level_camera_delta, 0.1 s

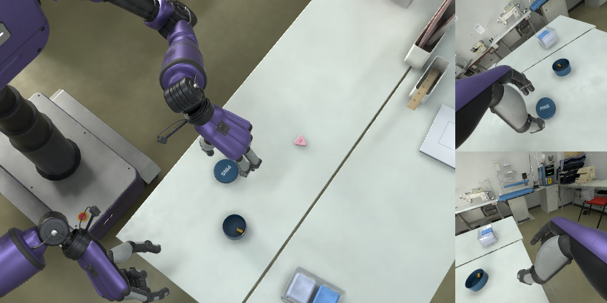R -242 1530 200, 71 68 17, 24 0 -97, 68, tips 27 17 218, 27 147 219, 11 76 130, -17 70 116, -37 69 104. L -33 1574 571, 0 100 1, -89 0 46, 106, tips 26 -16 218, 42 -148 220, 11 -148 219, -17 -70 116, -37 -68 104. Camera 1666, -2 93 36, 100 2 0

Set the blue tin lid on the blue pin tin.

R500500500500500500501t500500500i500500500m500500500r500500500l501500500 L497520494499500500497t500499500i500502500m500502500r500500500l501500500
